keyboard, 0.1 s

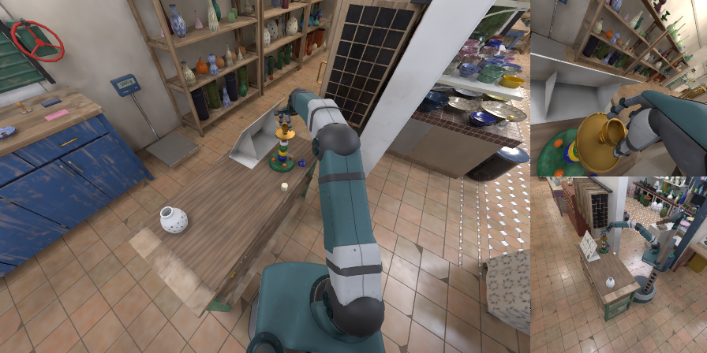R 105 553 767, 0 100 0, -9 0 100, 16, tips -5 25 125, 36 68 125, 6 44 70. Base. Head 7 52. Camera 847, 0 79 62, 100 0 0

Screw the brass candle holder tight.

> x16 thumb 3 4 -1 index -2 -4 -2
